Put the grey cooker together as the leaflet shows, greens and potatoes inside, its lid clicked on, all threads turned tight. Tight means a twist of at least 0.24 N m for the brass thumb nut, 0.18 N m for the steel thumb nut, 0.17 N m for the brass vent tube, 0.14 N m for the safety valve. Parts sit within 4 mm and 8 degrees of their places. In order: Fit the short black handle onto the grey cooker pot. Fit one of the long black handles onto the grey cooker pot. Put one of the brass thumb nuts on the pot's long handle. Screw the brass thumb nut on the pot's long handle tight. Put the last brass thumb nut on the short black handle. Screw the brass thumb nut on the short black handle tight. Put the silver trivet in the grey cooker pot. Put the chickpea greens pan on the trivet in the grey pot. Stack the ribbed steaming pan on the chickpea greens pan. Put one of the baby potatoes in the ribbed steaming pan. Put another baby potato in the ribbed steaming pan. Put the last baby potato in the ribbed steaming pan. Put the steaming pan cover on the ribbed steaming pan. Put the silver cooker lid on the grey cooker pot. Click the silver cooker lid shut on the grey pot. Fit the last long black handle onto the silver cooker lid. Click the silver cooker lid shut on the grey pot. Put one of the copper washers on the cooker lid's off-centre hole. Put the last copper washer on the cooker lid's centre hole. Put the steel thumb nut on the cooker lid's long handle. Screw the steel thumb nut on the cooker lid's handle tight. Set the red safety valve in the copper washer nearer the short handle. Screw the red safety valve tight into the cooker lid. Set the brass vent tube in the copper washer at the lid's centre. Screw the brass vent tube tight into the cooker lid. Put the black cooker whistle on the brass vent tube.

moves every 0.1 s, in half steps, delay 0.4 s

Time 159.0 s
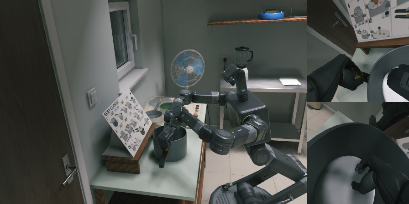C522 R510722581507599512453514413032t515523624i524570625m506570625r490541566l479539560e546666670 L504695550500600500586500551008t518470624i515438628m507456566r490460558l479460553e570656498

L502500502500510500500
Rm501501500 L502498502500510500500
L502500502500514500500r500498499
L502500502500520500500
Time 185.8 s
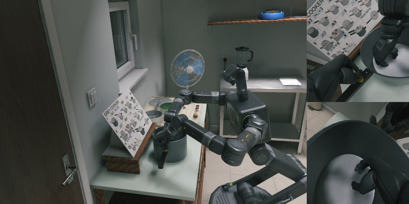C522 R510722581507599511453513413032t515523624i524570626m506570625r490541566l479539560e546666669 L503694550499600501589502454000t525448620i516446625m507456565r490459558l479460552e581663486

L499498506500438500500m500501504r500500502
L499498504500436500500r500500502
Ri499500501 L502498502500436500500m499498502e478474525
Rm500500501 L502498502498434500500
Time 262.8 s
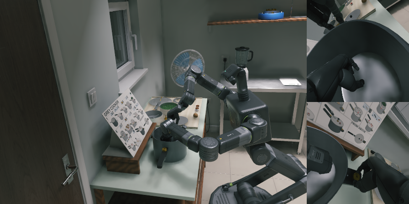C522 R520695622500600499418500557009t512529624i516563624m507544565r491541558l479541552e562627684 L511722589500599485509485402019t515477625i515429625m506457575r490460566l478461560e558676513

R494498499500514500500t503499500i500501500
R494498499500478498500t503498500i500502500 Li499490502
R496500499500448498500t503498500i500503500r500499500
R498500502498418498500t501498500i500503500
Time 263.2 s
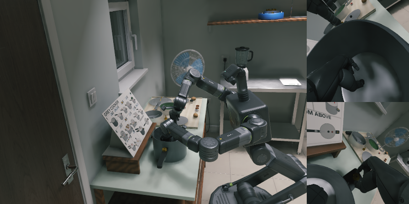C522 R520695622500600500479500598010t508529624i516562624m507545563r490541557l478542551e558628666 L511722589500599485509485402019t515477625i515429625m506457575r490460566l478461560e558676513

R500500500498396500500t501498500i500502500e520488577
R500500500498388500500
R500500498500388500500r500500501l500500501e523508598
R498500498500390500500t502499500i500501500m500500505r499500503l500500503
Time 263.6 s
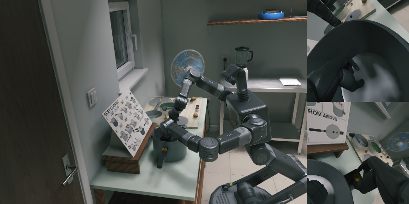C522 R520695622500600501459500591014t511525624i516565625m507544564r491541557l478541551e558628667 L511722590500599485509485402019t515477625i515429626m506457575r490460566l478461560e558676513

R500500498498390500500i499502501m500500506r499499504l500499503e526536608
R500500500498388500500t503499501i499503501m500499507r499500506l501499506
R498500500498392500500m500500505r500500505l501499504e524552590 Li498489501
R498500500498398500500m500499503l501499504
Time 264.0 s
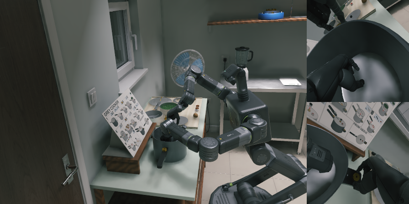C522 R520695622500600501406500535016t511524624i516567625m507544564r491540558l478541552e562627685 L511722590500599485509485402019t515477625i515430626m506457575r490460566l478461560e558676513

R498500500498414500500m499500502r500500502l500500502
R496502499498448500500
R496500499498480498500m500501501 Li499489501
R496500497
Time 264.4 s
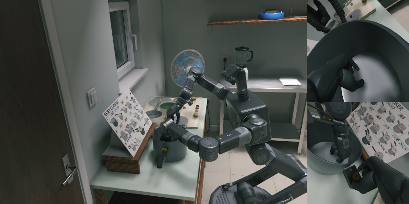C522 R520694622500600501409500459019t514523625i515570626m507543572r490540564l479539558e567636704 L511722590500599485509485402019t515477625i515430626m506457575r490460566l478461560e558676513

hold
hold
hold
hold
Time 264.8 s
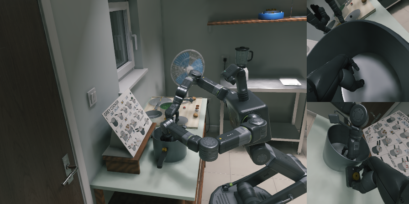C522 R520694622500600500426500432019t515523625i515570626m506543574r490540566l478539559e568643711 L511723590500599485509485402019t515477625i515430625m506457575r490460566l478461560e558676513

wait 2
R503502496t500505500i499496500
R505504495t501507500i500495500
Rt500507500i500494500 Li499489502
Rt500506500i501493500
Rt500506500i500498500
Rt501508498i501491498
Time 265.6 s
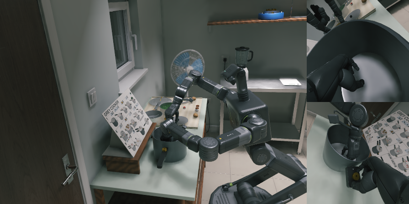C522 R520694622500600500426500433018t515524625i515569626m507544574r490540566l478539559e568643711 L511723590500599485509485402019t515477625i515430625m506457575r490460566l478461560e558676513

Rt502521492i503479492m500500497r500501498l501500498
Rt504532485i506468485r500500497
Rt504534484i507466483m500500497r500500497l501500497
Rt504535484m500500497r500500497
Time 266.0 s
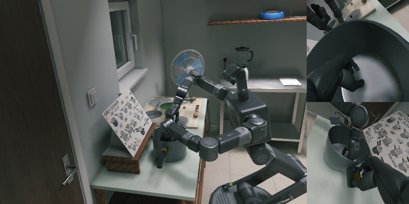C522 R521694621500600500426500433008t515531625i515565626m507544573r490540565l479539559e568643711 L511723590500599485509485402019t515477625i515430625m506457575r490460566l478461560e558676513

R498502500500506500500m500500497r500500497l501500498 Li498488502
R498502500500512500500m500500497r500500497l500500498
R498502500502520500500m500500497r500500497l500500498e501482490
R498502500502526500500
R496502499500530500500t507535484m500500497r500501497l500501498
R496502501500530498500
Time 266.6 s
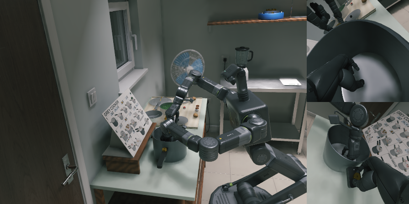C522 R521695621500600499424499435007t514531624i515564625m507544569r490540561l479539556e568643711 L511722590500599485509485402019t515477625i515430625m506457575r490460566l478461560e558676513

R496502501500528498500t506534484i506467484m500500497l500501498
R495502503500526500500 Li499489501
R495502503502526500500i506468485m500501498r500501499l500501499
R495502503502524500500e498482484
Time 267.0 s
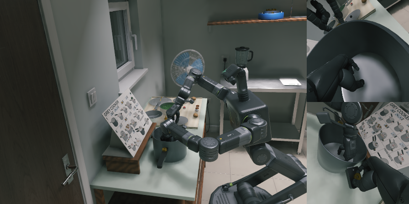C522 R521695621500600500414499449007t514532624i515563625m507544565r490540558l479540553e568639708 L511722589500599485509485402019t515477625i515429626m506457575r490460566l478461560e558676513

R495502503502524500500 Li499490501
R495502505500522500500t509534485r499502499
R495502505500518498500
R495502507502512498500
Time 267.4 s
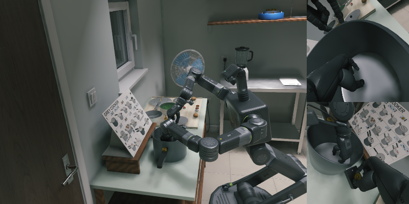C522 R521695620500600500406500465007t512532624i516563625m507545563r490541556l478541551e567637705 L511722589500599485509485402019t515477625i515429626m506457575r490460566l478461560e558676513

R495502505502510500500t511534484
R495502507500510500500 Li499491502
R495502507500510498500
R495502507502508498500
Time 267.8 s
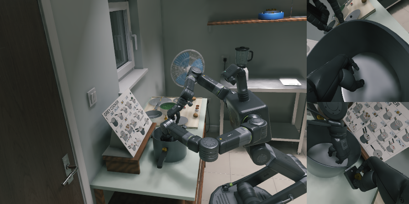C522 R521695620500600499403500477007t511532624i516563625m507545562r490543556l478541551e566634702 L511722589500599485509485402020t515477625i515429625m506457575r490460566l478461560e558676513

R495502505502510500500 Li499491501
R495502505500510500500
R497502508500510500500
R497502508500508498500 Li499492501
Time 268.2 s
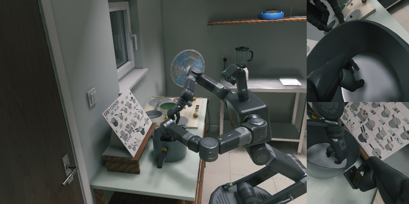C522 R521695620500600500402500482007t513532624i516563625m507545562r490543556l478541551e566634701 L511722589500599485509485402019t515477625i515429626m506457575r490460566l478461560e558676513

R495502507502508498500t511535484
R495502507502510500500
R497502508500510500500
R497502506500510500500
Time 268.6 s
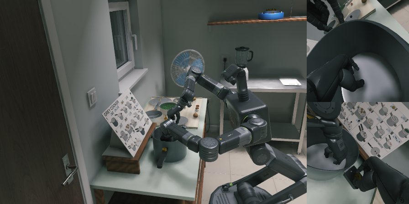C522 R521695620499600499401499488007t513532624i516563625m507545562r490543556l478541551e566633700 L511722589500599485509485402019t515477625i515429625m506457575r490460566l478461560e558676513

R497502506500510498500
R497502506502510498500
R497502510502510498500t501528486 Li499493502
R505500507500508500500t494509496i506473486 Li499493502
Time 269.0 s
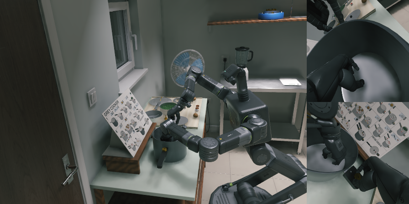C522 R521695620499600499400499492007t514532624i516563625m507545562r490543556l478541551e565633699 L511722590500599485509485402019t515477625i515429625m506457575r490460566l478461560e558676513

R507498507500514500500e502488486
R507498505502518498500t494509496i506473486
R505500505502514498500t494510494i506472485
Li498493501
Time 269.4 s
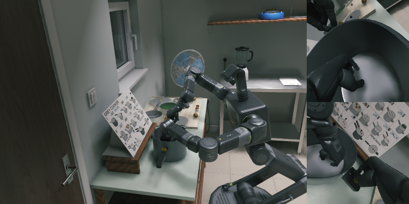C522 R519695620500600499400500499000t526556615i516556623m507545562r490543556l478541551e565632697 L511722590501599485509485401019t515477625i516429625m506457575r490460566l478461560e558676513

R507500507t494510494i506472485
Ri506473486l500500499
R500498502500500500500t493502499i504480492m500501498r500501498l500501498 Li498493501
Rt492495502i502488496m500501497
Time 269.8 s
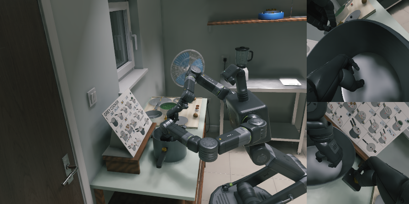C522 R519695620499600500400499508000t526556616i516555623m507545562r490543556l478541551e564630694 L511722590501599485509485401019t515477625i516429626m506457575r490460566l478461560e558676513

R502500502t491488505i500497500r500501498l500501498
Rt491485505i499502501m499500500r500501500l501500500 Li498493502
Ri499502501m500499504r500499503l501499502
R504498503t492487504m500499502r500499501l500499501
R504488503t491482505i499506500m500499506r500497503l501498505
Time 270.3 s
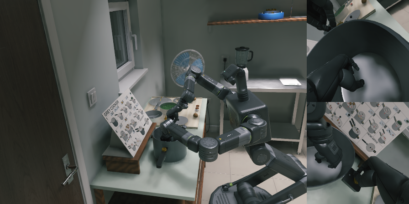C522 R519695620499600499400499508000t525552618i516554624m507546560r490544554l478542549e564630694 L511723590501599485509485401019t515477625i515430625m506457575r490460566l478461560e558676513

R505478505500496498500t491474506i499513501m500499509r500497506l501498507
R505474507500482498500t491472505i499517501m500500508r500499507l501499505
R503478506502470500500t491478502i499513500m500500504r500499505l500499502 Li498493501
R502486502500462500500t497491501i500506499m499500502r500500502l500500502
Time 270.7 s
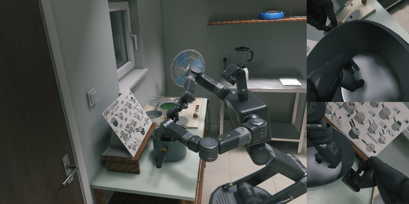C522 R519694620499600499400499508000t524549618i516557626m507545562r490543556l478542550e564630694 L511722590501599485509485401019t515477625i515430626m506457575r490460566l478461560e558676513

R502494502500464498500t499498500m499500502r500500502
R500498500500472498500m500500502r500500502e509510523
R500498498500482500500m500500502r500500502l500500502 Li499492501
Rr500500502
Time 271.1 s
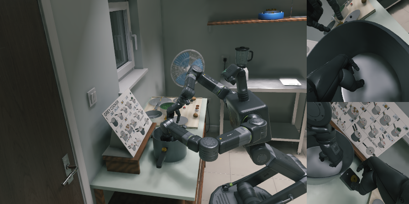C522 R520689621499600500400499494025t515519624i515574626m507544571r490540563l478540556e566630697 L512722590500599485509485402019t515477625i515430626m506457574r490460566l478461560e558676513

Rl501500501 Li499491501
Rm500500501l501499500
hold
hold
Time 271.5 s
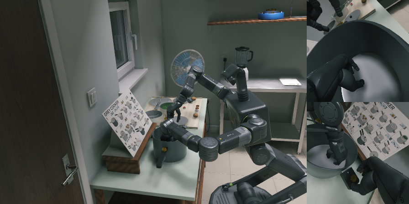C522 R521689621499600500403499477025t515519624i515575625m506544573r490540565l478540559e568632702 L512722590500599485509485402019t515477625i515430625m506457574r490460566l478461560e558676513

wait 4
R498502500t500503500i500496500
R498506500t500505500i500495499
R500510500t500500501i500499500
R500510498t500501500i500498500
R500510498t501514497i502485497m500500498r500500498l500501499 Li499492502
R500510498t500502500i500498500m500500501r499500500l500501500
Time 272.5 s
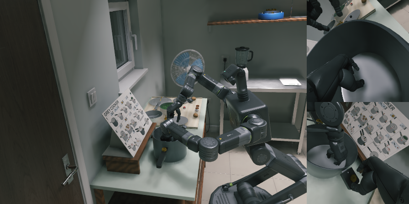C522 R521689621499600500403499477023t515520624i515573625m506544574r490540566l479539559e568633703 L511723590500599485509485402019t515477625i515430625m506457575r490460566l478461560e558676513

R498512498m500500501r500500501l500500501
R498510498m500500501r500500501
R498510498
R498510500
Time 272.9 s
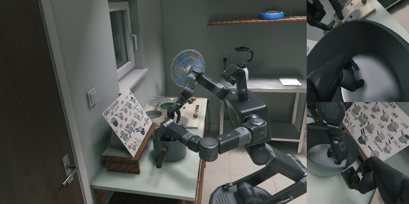C522 R521691621499600500403499476010t515528623i516564624m506544573r490540565l479539559e568633703 L511723590500599485509485402019t515477625i515430625m506457575r490460566l478461560e558676513

R498510500
hold
hold
hold
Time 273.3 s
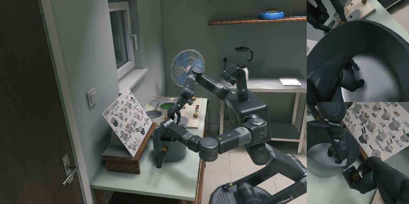C522 R521693621499600500403499476018t515523625i515570625m506544574r490540566l479539560e567634703 L511722590500599485509485402019t515477625i515430625m506457575r490460566l478461560e558676513

hold
Li498491502
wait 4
R496502499t500505500i499497500
R494504499t500506500i499496500 Li499491501
Rt500506500i500495500
Rt500505500i500495500
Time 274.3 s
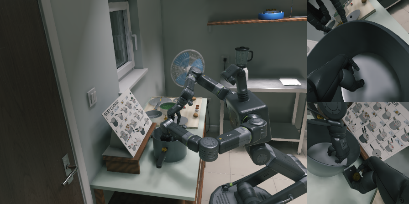C522 R521694621499600500403499477019t515523625i515570625m506544574r490540566l479539560e567635703 L512722590500599485509485402019t515477625i515430626m506457575r490460566l478461560e558676513

Rt500500499i500495500 Li499491501
Rt501507498i501494498l500500499
Rt502520493i503481493m500500497r500500497l500500498
Rt504532487i506471487l501500497
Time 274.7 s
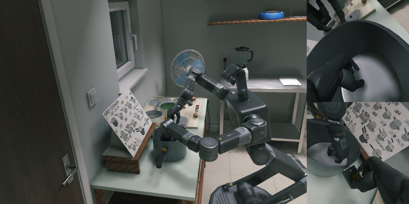C522 R521694622500600500403499476012t515528625i515566625m506544574r490540566l479539560e567635703 L511722590500599485509485402019t515477625i515430626m506457575r490460566l478461560e558676513

Rt504535485i506469485m500500497r500500497 Li498491501
Rm500500497r500500497l501501497
R498500498500504498500t503533486m500500497r500500497
R498500498500510498500m500500497r500500497l501501498
R498500500500516500500t502526490i504475490m500500497r500500497l500500498
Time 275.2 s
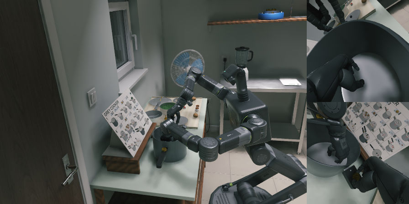C522 R521695622500600500403499477009t516530624i515563625m506544572r490540564l479539557e567635703 L511722590500599485509485402019t515477625i515430625m506457575r490460566l478461560e558676513

R498500500500520500500t501518494i502483494m500500497l500500498
R498500500500520500500t502515496i502486496m500500497r500501497l500500498
R498500498500520500500t502517495i503484495m500500497l500501498e497484477
R498500500502520500500t503518494i503483494m500500497
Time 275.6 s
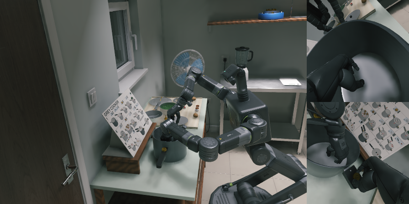C522 R521695621500600500402500481008t515530624i516563625m506544568r490540560l479540555e566635702 L512723590501599485509485402019t515477625i515429625m506457575r490460566l478461560e558676513

R498500500502518500500t504519494m500501498r500501499l500501499
Rt504519494i502482494l500501499
R498500500500504500500t505523492i503479492r499501499 Li499492502
Rt506526490i504476490r499501499
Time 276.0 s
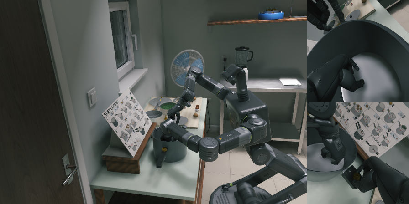C522 R521695622500600500400500495009t513530624i516564625m507544564r490541557l478541552e566633699 L512723590501599485509485402019t515477625i515429625m506457575r490460566l478461560e558676513

Rt507529488i505473488r500502499
Rt507531487i503471486
R496500497500506498500i503470486r500501500
R498500498500514498500t507533486
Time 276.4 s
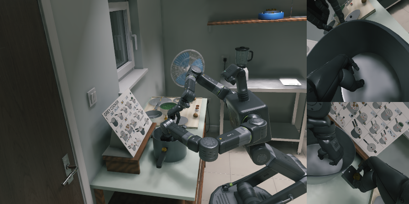C522 R521695622499600500400499502009t513530624i516563625m507545563r490542556l478542551e565631697 L511722590500599485509485402019t515477625i515429625m506457575r490460566l478461560e558676513

R498500498500520500500i505470486
R498500498500522500500
R498500498500524500500
R498500500500524500500t510533485
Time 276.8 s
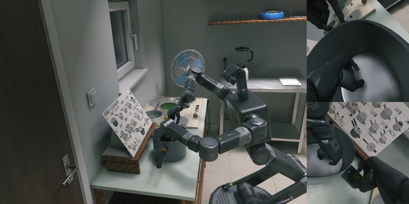C522 R521695622500600500400500505009t513530624i517563625m507545563r490543556l478542551e565631696 L511722590500599485509485402019t515477625i515430625m506457575r490460566l478461560e558676513

R498500500500524500500
R498500500500524498500
R498500500502520498500
R498500500502514500500t512533485e498492482
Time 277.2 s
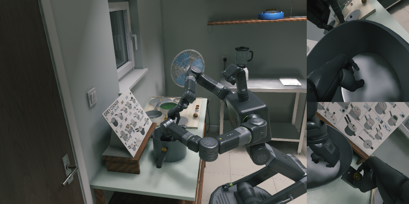C522 R521695621499600500402500520008t511531624i516563625m507545563r490543556l478542551e564630692 L511722590500599485509485402019t515477625i515430625m506457575r490460566l478461560e558676513

R498500500500510500500
R498500500500510500500t513533485
R498500500500510500500
R498500500500508500500
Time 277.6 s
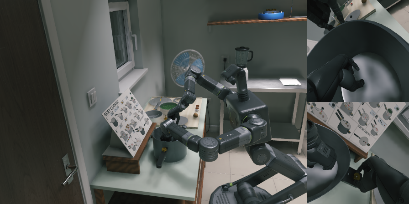C522 R521695621500600500406500534008t510531624i516563625m507545563r490543556l478542551e563629688 L511722590500599485509485402019t515477625i515430625m506457575r490460566l478461560e558676513

R498500500500508498500t514533485 Li498492501
R498500500500510498500
R498500500500498500500
hold
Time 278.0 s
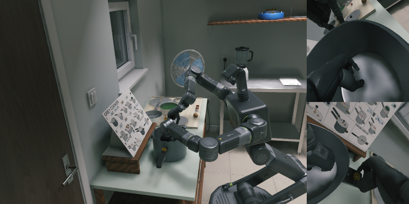C522 R521695621499600500408500540008t511531624i516563625m507545563r490543556l478542551e563628686 L511722590500599485509485402019t515477625i515430626m506457575r490460566l478461560e558676513

Rt514534485i505471487
hold
hold
R498500498500508500500
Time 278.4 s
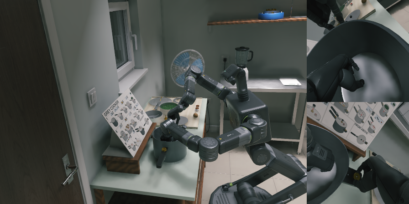C522 R521695621500600500409500541008t512531624i516563625m507545563r490543556l478542551e562628685 L512722590501599485509485402019t515477625i515429625m506457575r490460566l478461560e558676513

R498500498500516500500
R498500498500518500500t514534484 Li499492502
R498500498500518500500
hold
hold
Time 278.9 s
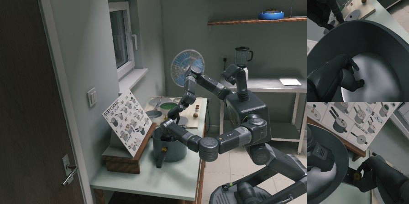C522 R521695622499600500410500543008t512531624i516563625m507545563r490543556l478542551e562628686 L512723590500599485509485402019t515477625i515430625m506457575r490460566l478461560e558676513

hold
R496500499500508500500t515534484
R496500499500512500500
R498500500500514498500 Li499491501
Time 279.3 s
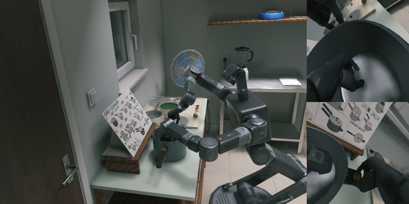C522 R521695621499600500414499551008t513531624i516563625m507545563r490543556l478542551e562627683 L511722590500599485509485402019t515477625i515430626m506457575r490460566l478461560e558676513

R498500500500514498500
hold
hold
Rt516534484
hold
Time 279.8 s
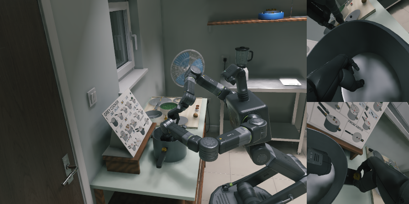C522 R521695622499600500417500556008t513531624i516563625m507545563r490543556l478542551e561627682 L511722590500599485509485402019t515477625i515430626m506457575r490460566l478461560e558676513

hold
Rt508518494i501484495 Li498492502
R496500497t499500500i500499500
Rt499499500i500501500
